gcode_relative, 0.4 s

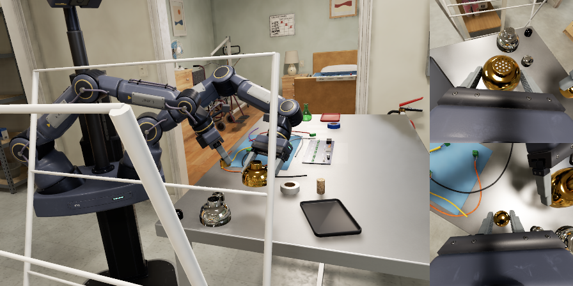R 305 434 89, 0 46 -89, 100 -1 0, 35. L 448 487 78, 37 -66 -65, -87 -49 0, 84. Camera 1280 199 466, -93 19 -30, 23 97 -9

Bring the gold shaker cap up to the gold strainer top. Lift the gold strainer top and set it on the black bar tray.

T1 G91 G1 X21.9 Y-47.1 Z66.6 A0.1 B-0.2 C-2.5 S25.7
T2 G91 G1 X-36.9 Y-46.5 Z38.5 A0.3 B-0.2 C0.6 S74.2
